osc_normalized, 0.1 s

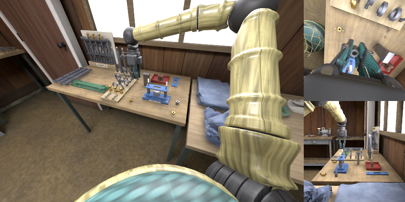R 758 -160 172, 0 0 -100, 76 -65 0, 17. Base. Head -21 42. Camera 128 -31 512, 69 -27 -67, -37 -93 0

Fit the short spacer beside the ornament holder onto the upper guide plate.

[-0.068, -0.106, 0.044, -0.005, 0.000, -0.001, 0.86, 0.000, 0.000, 0.000, 0.000, 0.000]
